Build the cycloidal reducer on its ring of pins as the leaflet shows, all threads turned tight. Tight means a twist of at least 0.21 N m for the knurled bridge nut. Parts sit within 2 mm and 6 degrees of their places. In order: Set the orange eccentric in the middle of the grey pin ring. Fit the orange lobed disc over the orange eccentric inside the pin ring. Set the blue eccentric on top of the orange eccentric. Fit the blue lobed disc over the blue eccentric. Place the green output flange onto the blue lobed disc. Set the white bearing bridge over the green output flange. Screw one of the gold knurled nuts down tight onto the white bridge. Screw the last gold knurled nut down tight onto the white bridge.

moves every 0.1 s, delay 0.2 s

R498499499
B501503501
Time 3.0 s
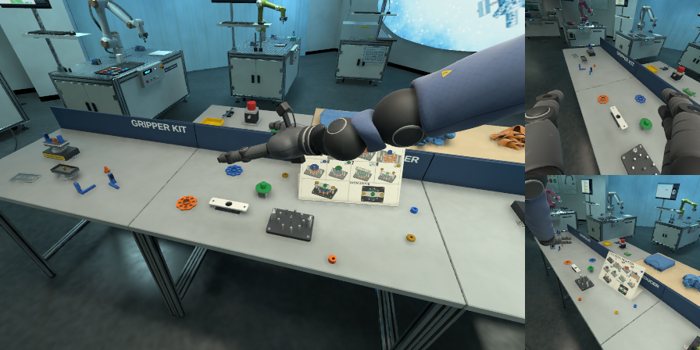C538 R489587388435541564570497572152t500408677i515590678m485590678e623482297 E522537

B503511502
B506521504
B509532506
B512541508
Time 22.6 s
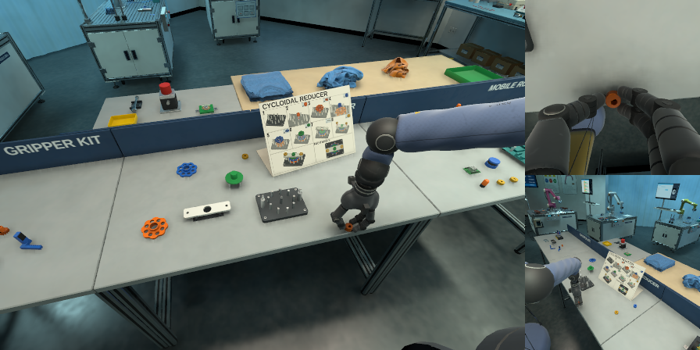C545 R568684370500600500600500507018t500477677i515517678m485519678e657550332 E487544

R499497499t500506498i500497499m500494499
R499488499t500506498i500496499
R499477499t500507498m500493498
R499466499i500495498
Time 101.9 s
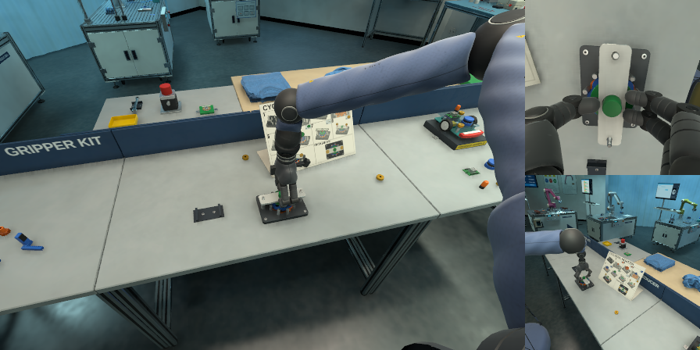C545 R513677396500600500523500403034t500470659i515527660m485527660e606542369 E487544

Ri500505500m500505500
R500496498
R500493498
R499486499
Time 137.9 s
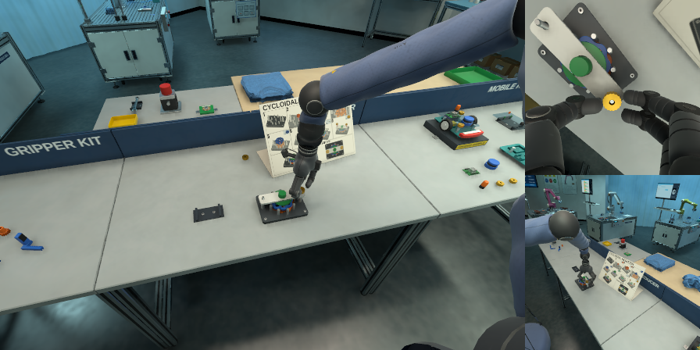C545 R530673399500600500552500585026t500475658i515523660m485524660e611524363 E487544

R500499499500530500500i500501500m500495500
R499499499500543500500i500501500
R500499498500549500500t500501500i500499500m500501500e508513499
R499498499500549501500t500504499i500496499m500499499
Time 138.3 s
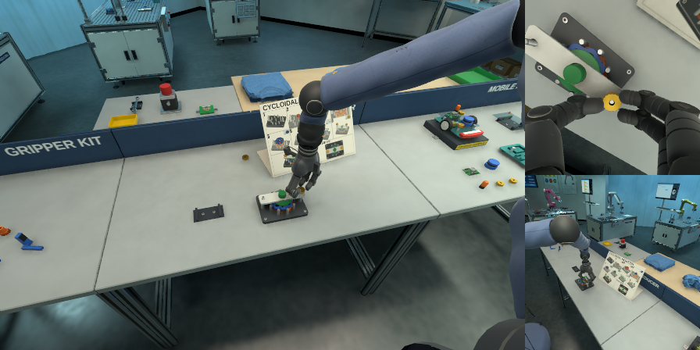C545 R530673400500600500573500568020t500476659i515518660m485518660e614528363 E487544

R499498498500549500500t500507498i500494498m500496498e507512499
R499499499500549500500t500508496i500494497m500494497
R499499499500548500500e504512500
R499499499500548500500t500509496i500493497m500493497
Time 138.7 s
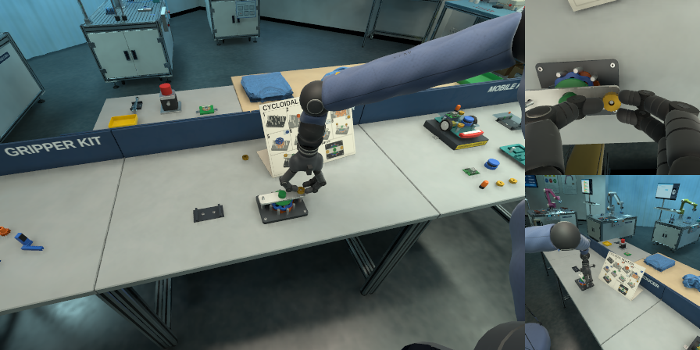C545 R530673399500600500600500502019t500476659i515517660m485517660e616533363 E487544

R499499499500548500500e503510500
R500499499500548500500
R500499499500548500500
R500499499500549500500e505512499
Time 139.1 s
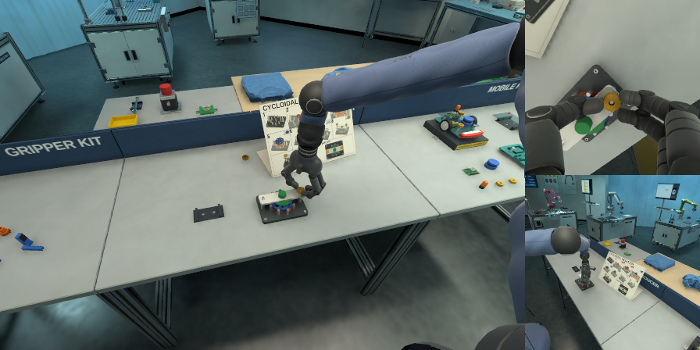C545 R530673399500600500577500436019t500476659i515518660m485517660e618537363 E487544

R500499499500548500500
R500499500500549501500e503510499
R500499499500548501500
R501499499500549500500
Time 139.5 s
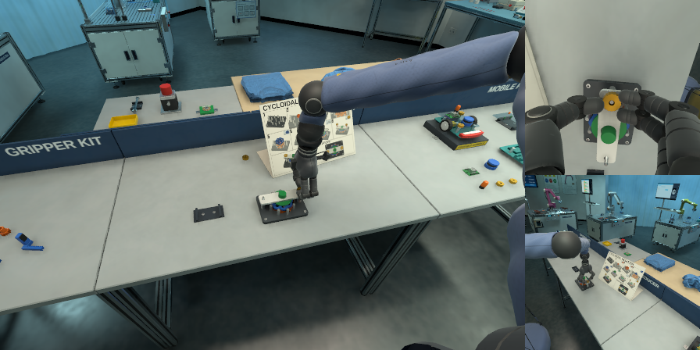C545 R529673399500600500517500401019t500476659i515518660m485518660e620541362 E487544

R501499499499549500500e503510499
R501499499499549500500
R501500499500548500500e503509499
R501500499500548500500
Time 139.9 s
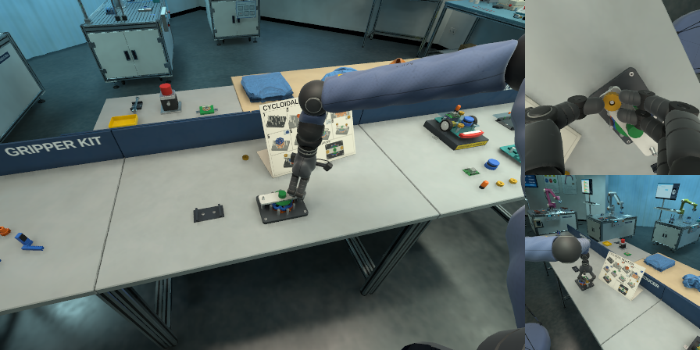C545 R529673399500600500447500415019t500477659i515518660m485518661e621545362 E487544

R501500499500548500500
R501500499500549500500e502509499
R501500499500549500500
R501500499500548500500
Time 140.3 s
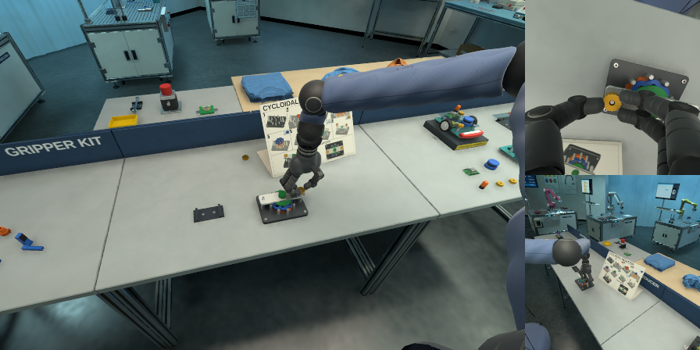C545 R529673399500600500405500470019t500477659i515518661m485518661e623549361 E487544

R501500499500549500500e503509499
R501500499500549500500
R501500499500548500500
R501500499500548500500
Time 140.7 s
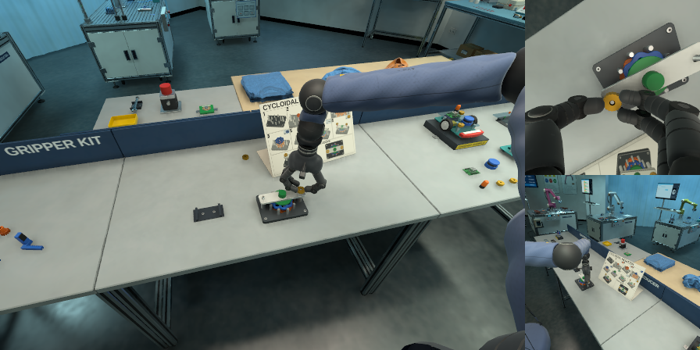C545 R529673400500600500408500540019t500477659i515518661m485518661e623552361 E487544

R501500499499549501500
R501500499500549501500
R501499499500547500500e502502500
R501499499500530500500
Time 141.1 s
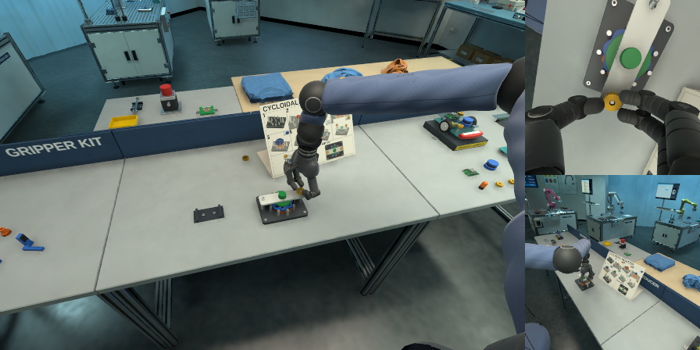C545 R529674400500600500457500590019t500477659i515518661m485518661e625557360 E487544

R501499499500512500500
R501499498500502500500
hold
Rt500506497i500494497m500493497
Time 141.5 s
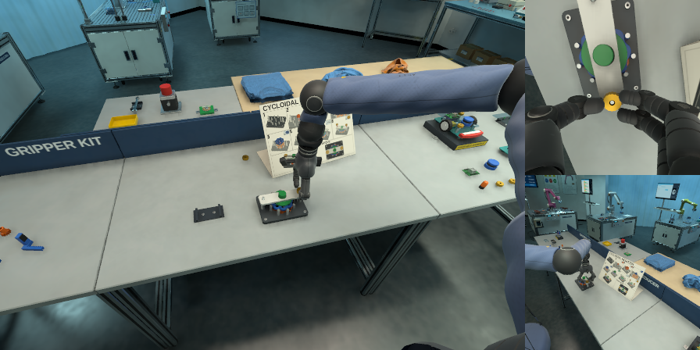C545 R529673400500600500501500600019t500477659i515518661m485518661e625557360 E487544

R501499499500497500500t500502499i500498499m500497499
R501498499500494500500t500499500i500501500m500501500
R501498499500490500500t500498500i500502500m500502500
R500498498500485500500t500496500i500504500m500504500
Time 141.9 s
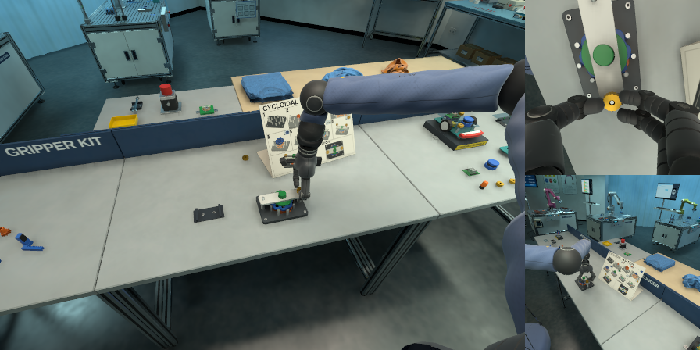C545 R529673400500600500499500600019t500477659i515518661m485518661e625557360 E487544

R499498498500472499500t500495500i500504500m500505500e493478504
R498498499501460499500t500498500
R498497500501453500500i500503500m500504500e497485501
R499499498500451500500t500501500m500502500
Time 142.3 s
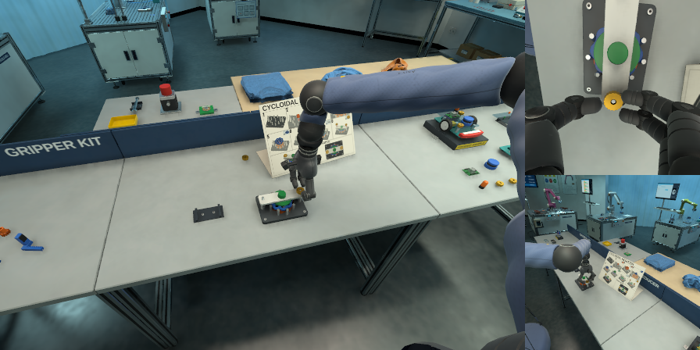C545 R529673399500600500468500595027t500473659i515522661m485522661e623553360 E487544

R500498499500451500500t500502500
R500498498500451499500i500500499e496493502
R499499498500452499500
R498499499501452500500e497492501
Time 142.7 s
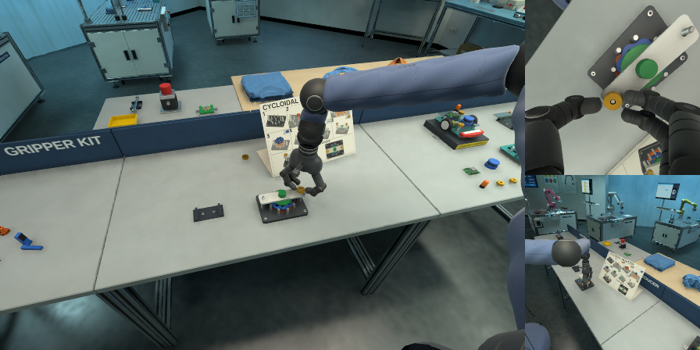C545 R530672400500600500413500550028t500474659i515524661m485524661e623548361 E487544

R499499499501452500500
R500498499500452500500
R500498498500454499500
R499498499500454500500
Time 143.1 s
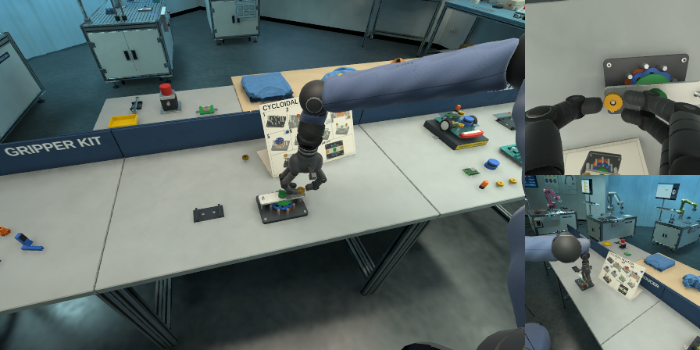C545 R530673399500600500402500482027t500474659i515524660m485524661e621544362 E487544

R499498499500454500500
R499498498501453500500
R499499498501452500500
R499499498500452499500e495492502
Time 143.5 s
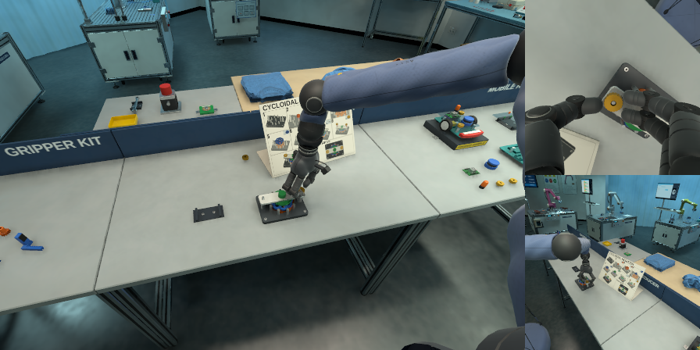C545 R530673399500600500436500423027t500474659i515524660m485524661e620542362 E487544

R499499499500452499500
R499498499501452500500e495491501
R500499499501452500500
R500498499501451500500
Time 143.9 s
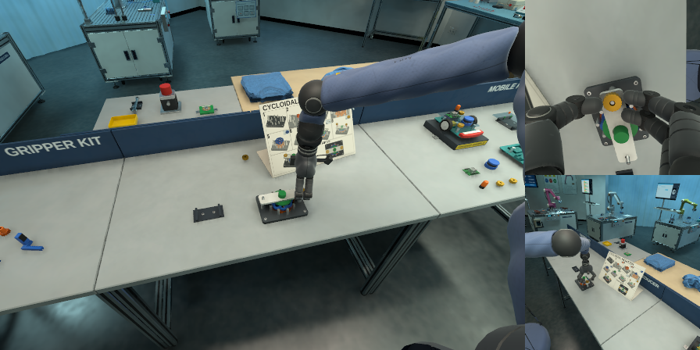C545 R529673399500600500502500400027t500474659i515524660m485524661e619539362 E487544

R499498499500451500500e496492501
R500498498500452499500
R499498499501452500500
R499498499500452500500e494491501
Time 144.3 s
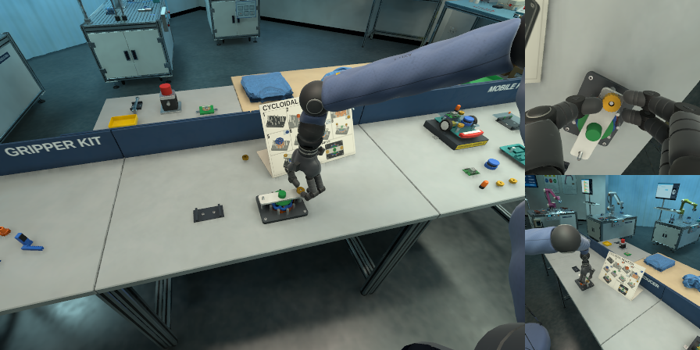C545 R530673399500600500567500426027t500474659i515524660m485524661e617535362 E487544

R500498499500452500500
R499498499501452500500
R499499499501451500500e494490501
R499499499500450499500
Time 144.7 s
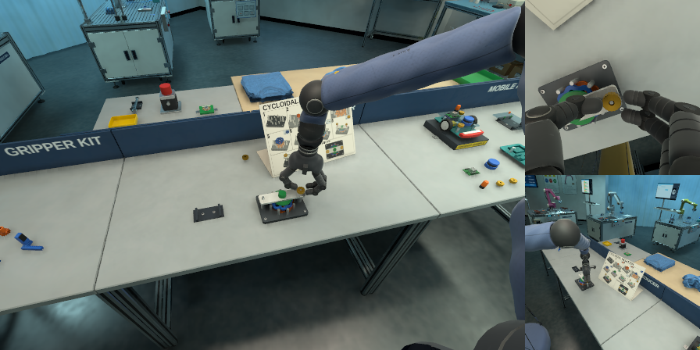C545 R530673399500600500599500488027t500474659i515524660m485524661e615530363 E487544

R499498499500450499500
R499498499500449500500e493491501
R500499498501450500500
R499498499501464500500
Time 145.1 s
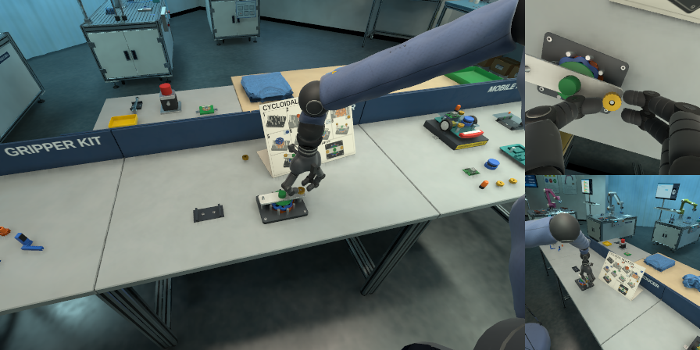C545 R530673399500600500581500558027t500474659i515524660m485524661e612525363 E487544

R499498499500484500500
hold
hold
R500500498500504500500t500502499i500498500m500498499
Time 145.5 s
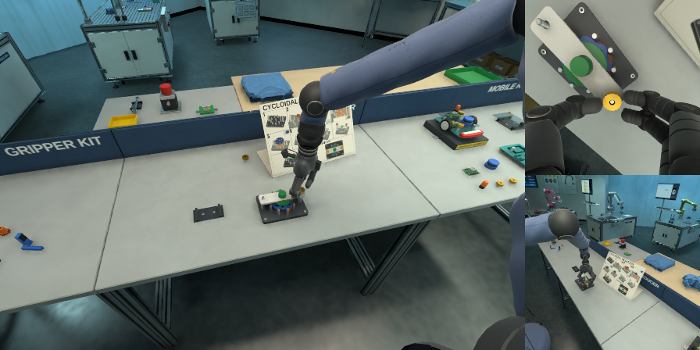C545 R530673400500600500550500587027t500474659i515524660m485524661e610522363 E487544

R500500498500507500500t500505499i500495500m500494499e506512500
R499499499500511500500t500505500e510520500
R499499499500516500500t500501500i500495500m500495500e515528499
R500499500500527500500t500498500i500495500m500495500e516528498
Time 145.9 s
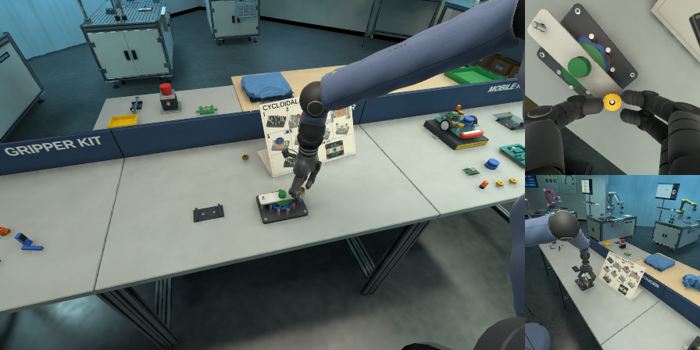C545 R530673399500600500556500583022t500477659i515521660m485521660e611523363 E487544

R500499499500538500500i500499500m500495500
R500499499500544500500i500501500m500495500
R499499498500546500500t500502500i500499500m500500499
R499499498500548500500t500505498i500497499m500498498
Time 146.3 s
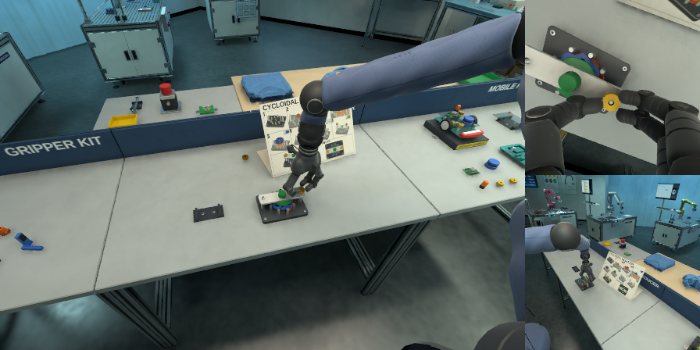C545 R530673399500600500586500551019t500475659i515517660m485516660e616533362 E487544

R498499499500549500500t500508497i500494498m500496498e503510500
R499499499500548500500t500509496i500494497m500494497
R499499499500548500500
R500499499500548500500i500493497m500493497e505512499
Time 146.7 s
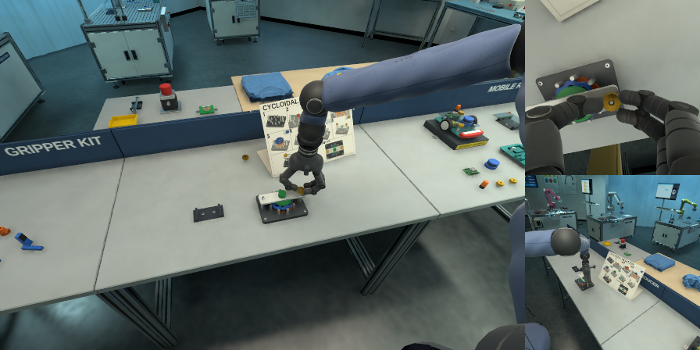C545 R530673399500600500599500483019t500476659i515518660m485517660e619537362 E487544

R500499499500548500500
R500499500500549500500e504508499
R500499500499548500500
R500499500499547500500e501507500
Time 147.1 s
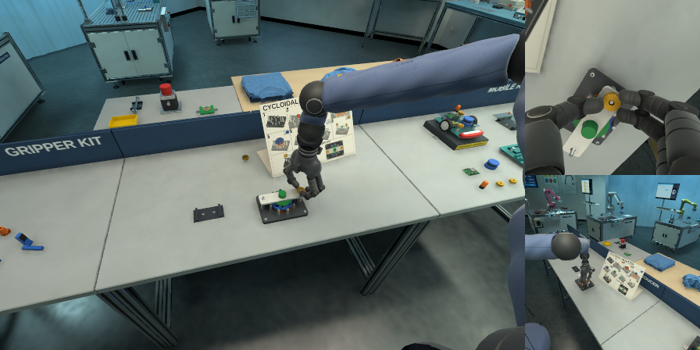C545 R530673399500600500563500422019t500476659i515518660m485517660e621542362 E487544

R500499500500546500500e501503500
R501499500500546500500
R501499500500546500500e503506499
R501499499500548500500
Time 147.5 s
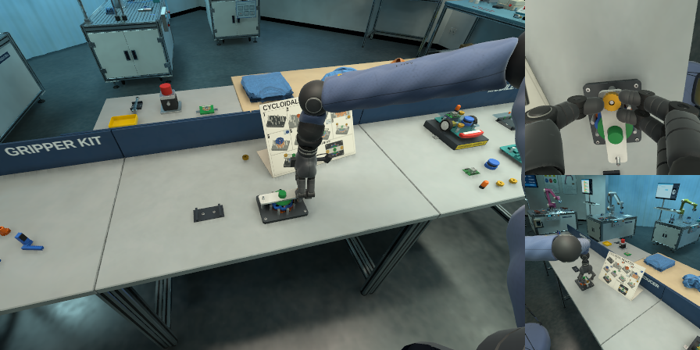C545 R529673399500600500499500400019t500476659i515518661m485517661e621544362 E487544

R501499499500548500500
R501499499500548500500e503509499
R501499499500548500500
R501499499500549500500
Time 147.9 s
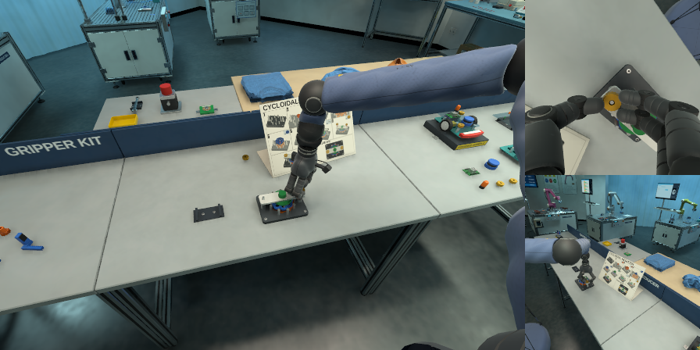C545 R529673399500600500435500424019t500477659i515518661m485517661e622547361 E487544

R502499499500549500500e504509498
R502499499500548500500
R501499499500548500500e502508499
R501500499500549500500
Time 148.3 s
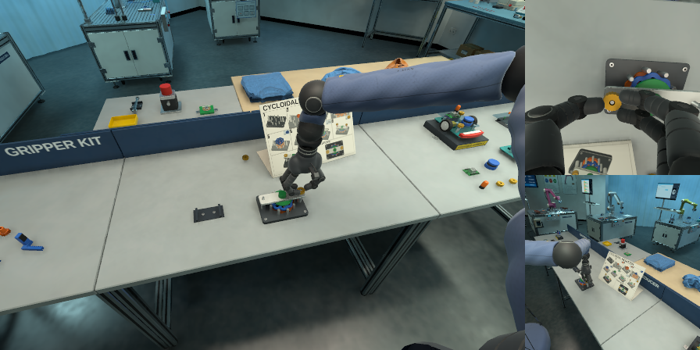C545 R529673399500600500401500486018t500477659i515518661m485518661e623550361 E487544

R501500499500549500500i500492496m500491495e502508499
R501499498499548500500
R501500498499548500500
R501499498500549500500e504509498
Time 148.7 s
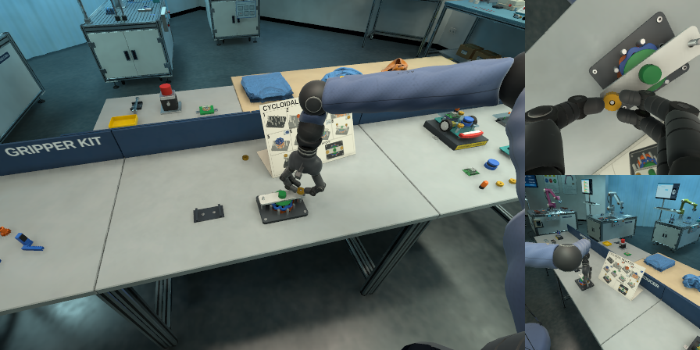C545 R529674400500600500416500554018t500477659i515518661m485518661e624554361 E487544

R501499498500548500500
R501499498500548500500e503507499
R501499499500541500500
R501499498500523500500
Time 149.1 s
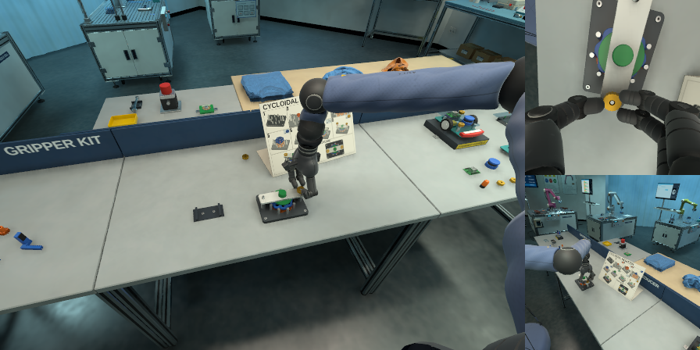C545 R529672400500600500472500596018t500477659i515518661m485517661e625556360 E487544

hold
hold
R501499499500497500500t500507497i500493497m500493496e501496500
R501498499500493500500t500503499i500497499m500497499e500490501
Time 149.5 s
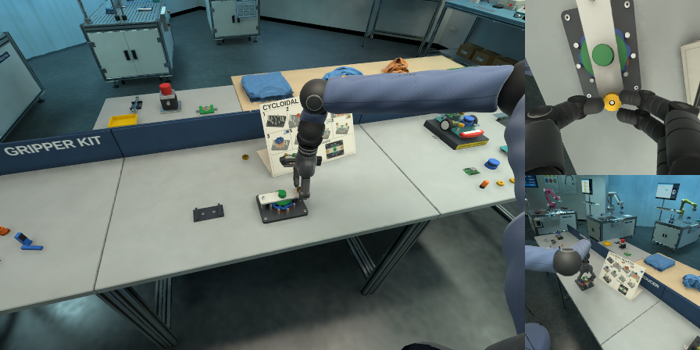C545 R529673399500600500501500600019t500477659i515518661m485517661e625557360 E487544

R501498498500490500500t500499500i500501500m500501500e497486500
R500498498500485500500t500498500i500502500m500502500
R500498498500471499500t500496500i500503500m500504500e499495501
R499497499501458500500t500495500i500503499m500505500e498492501
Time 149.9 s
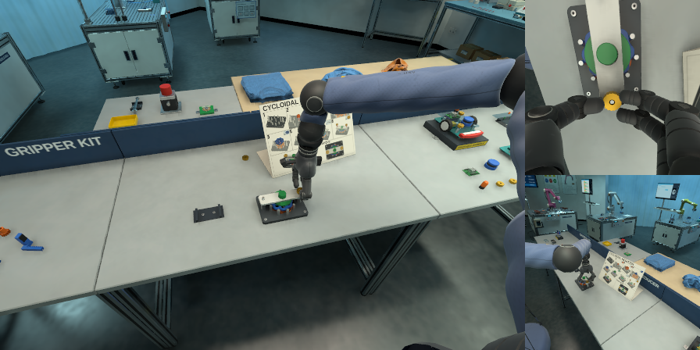C545 R530672399500600500490500600019t500477659i515519661m485517661e624553360 E487544

R498499499501453500500t500497500i500503499
R499499499500452499500t500500499i500503500m500504500
R499499499500452499500i500502500e496494502
R499498499500451500500t500502500
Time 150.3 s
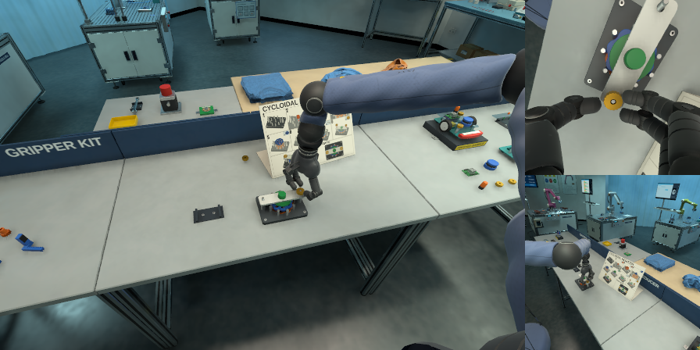C545 R530674399500600500436500577028t500472659i515523661m485522661e623551361 E487544

R499498498500451500500e499492500
R499498499501452500500t500501500
R500499499501452500500e499493500
R499498499500452500500
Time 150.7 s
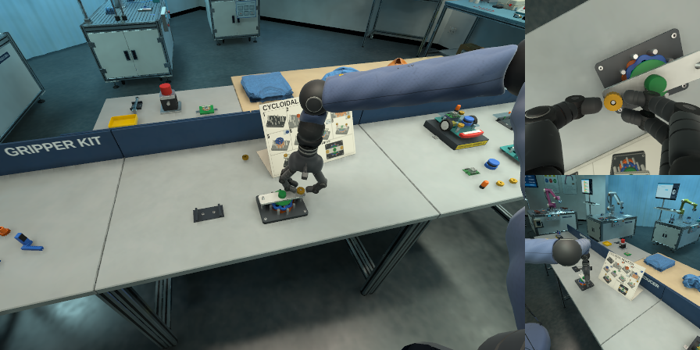C545 R530673399500600500401500515028t500474659i515524661m485524661e622547361 E487544

R499498498500453499500
R499499498501455499500
R500499499501455500500
R500498499500453500500
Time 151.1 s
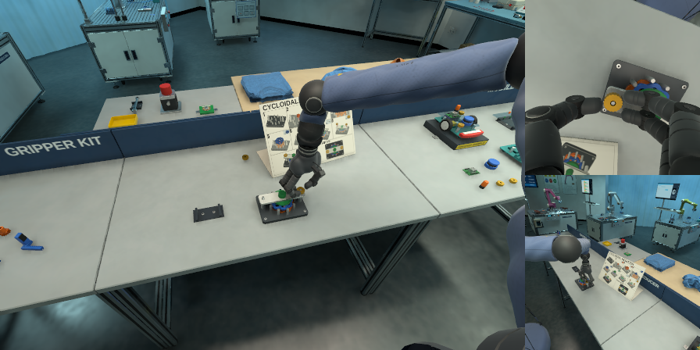C545 R530673399500600500415500447028t500474659i515524661m485524661e621544362 E487544

R499498499500452500500
R498498498500452499500
R499499498501451499500e497491501
R499499498501451500500
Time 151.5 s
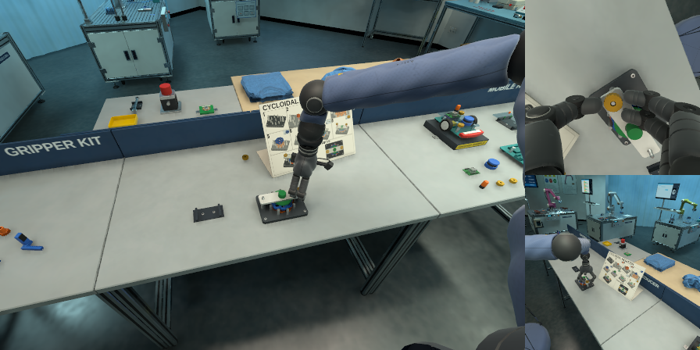C545 R530673399500600500468500405028t500474659i515524661m485524661e621542362 E487544

R499498499500452500500
R500498499500452499500e497493501
R500498499501452500500
R499498499500452500500e495490501
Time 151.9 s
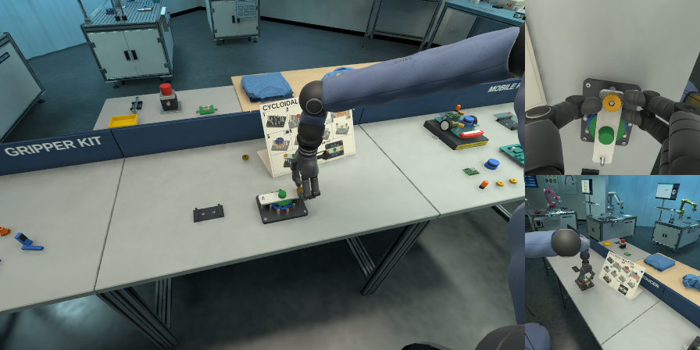C545 R530673399500600500539500408028t500474659i515524661m485524661e619539362 E487544

R499498499500451500500
R499498499501452500500
R500499498501452500500e497491500
R500499498500451499500
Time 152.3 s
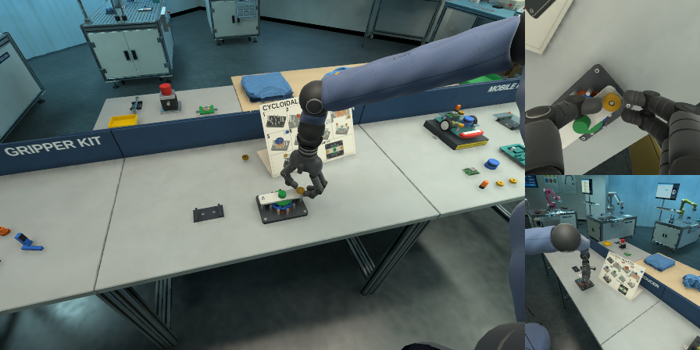C545 R530673399500600500590500456028t500474659i515524661m485524661e617534363 E487544

R499498499500451499500
R499498500500451500500e494491501
R499499499500452500500
R499498499501451500500
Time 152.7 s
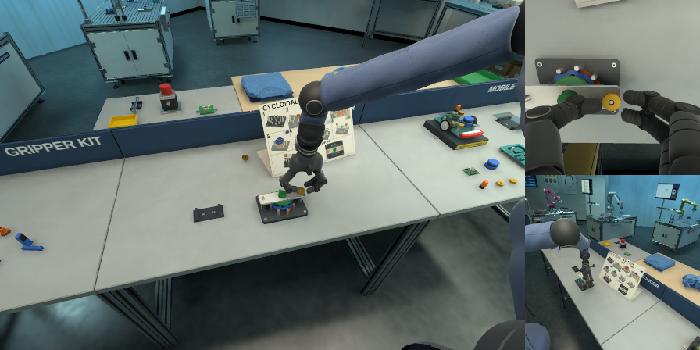C545 R530673399500600500596500526028t500474659i515524661m485524661e615530363 E487544

R499498499501451500500e493489501
R499498499500464500500
R499498499500484500500
hold
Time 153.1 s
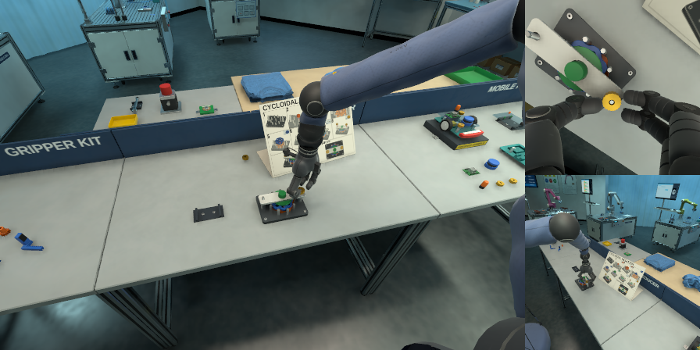C545 R530673399500600500557500582028t500474659i515524661m485524661e612525363 E487544

hold
R500499499500503500500t500505500i500494499m500494499e503508500
R499500498500506500500e506513500
R499500498500511500500
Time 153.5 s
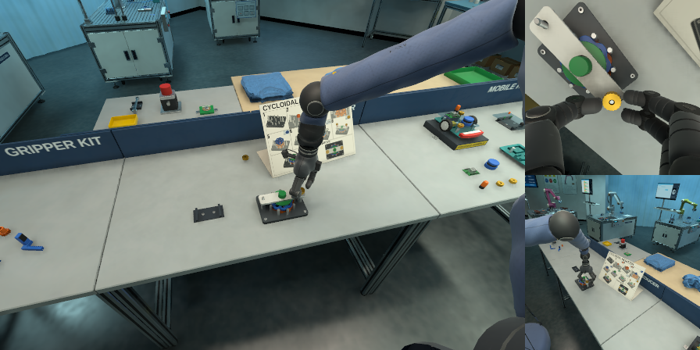C545 R530673400500600500551500586027t500474659i515524661m485524661e611523363 E487544

R499499499500517500500t500498500i500495500m500495500
R500499499500530500500i500500501m500495500
R500499499500543500500i500501500m500495500
R500499499500549500500t500502499i500499499m500500499e505513500
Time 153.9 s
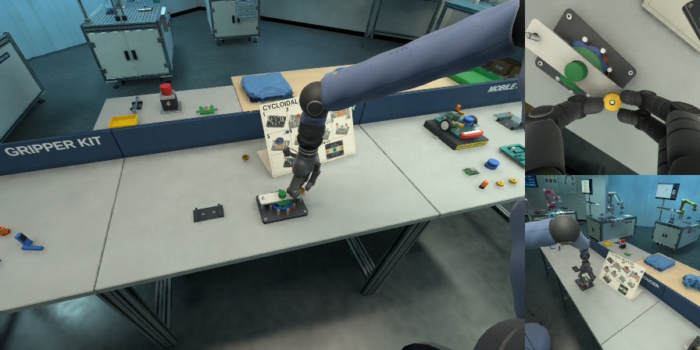C545 R530673399500600500568500573019t500476659i515519660m485517660e613527363 E487544

R499499499500549500500t500505498i500496498m500499498
R499499499500549500500t500508497i500494498m500496498
R499499499500548500500t500508496i500494497m500494497e507513499
R499499498500549500500t500509496m500493497
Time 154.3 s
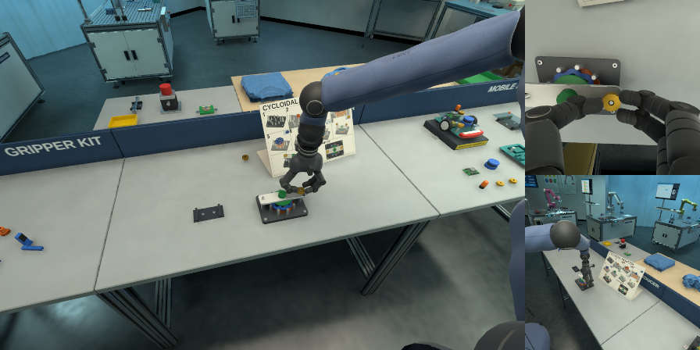C545 R530673399500600500599500512019t500476659i515518660m485517660e616532363 E487544

R499499499500549500500t500508497i500495498m500494497e503510500
R499499499500549500500m500493497
R499499498500541500500t500508496i500495498
R499499498500529500500t500508496m500490496
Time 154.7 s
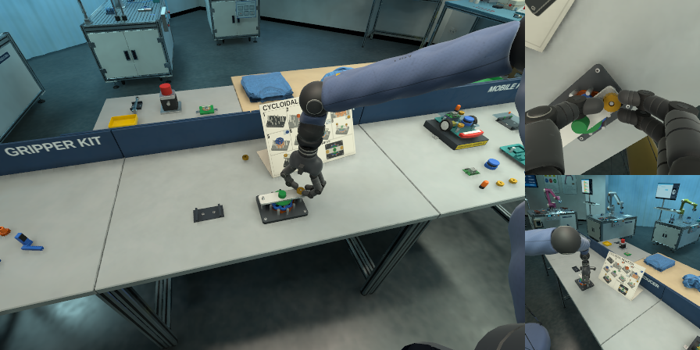C545 R530673400500600500583500444018t500476659i515516659m485519660e618536362 E487544

R499498498500493500500i500497499
hold
hold
hold
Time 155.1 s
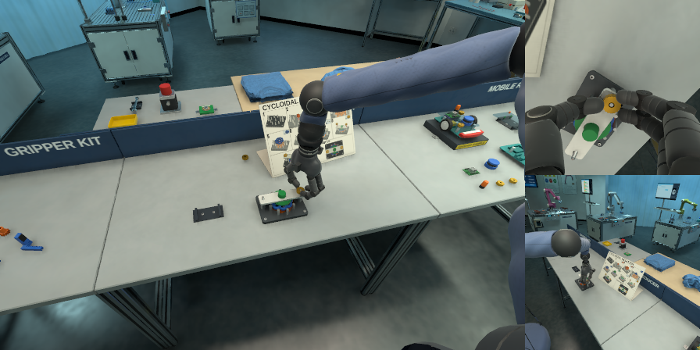C545 R530673400500600500571500430018t500476659i515514659m485519661e619539362 E487544

hold
R498499498500501500500t500510495i500497498m500488494
R497499497500502500500t500514493i500494497m500485492
R497499497500502500500
R497499497500503500500t500515492i500492496m500483491
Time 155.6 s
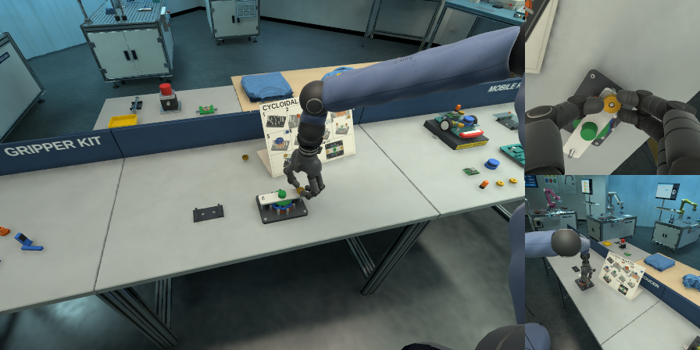C545 R530673400500600500571500429018t500476659i515514659m485519661e619538362 E487544

R497499497500505500500e498500501
R497499497500507500500
R497499497500508500500
R497499497500509500500
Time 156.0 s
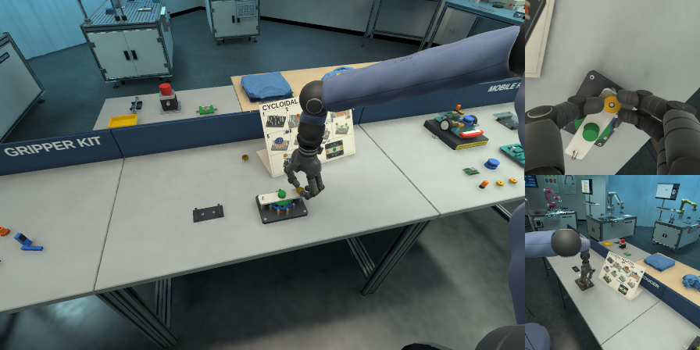C545 R530673400500600500566500425018t500477659i515514659m485519661e619538362 E487544

R497499497500509500500
R497499497500509500500
hold
hold
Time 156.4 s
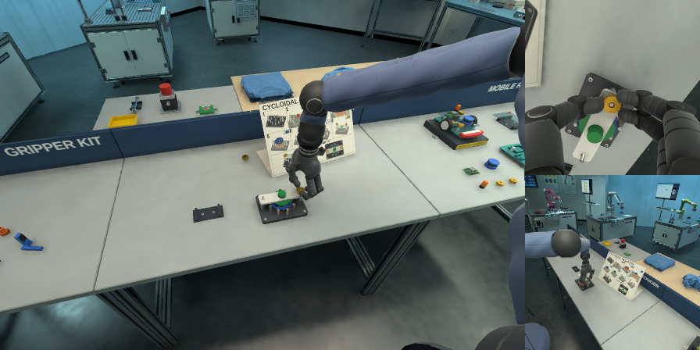C545 R530673400500600500556500417018t500477659i515514659m485519661e619539362 E487544

hold
R497499497500502500500i500494497
R497499497500504500500
R497499497500504500500
R496499497500504500500
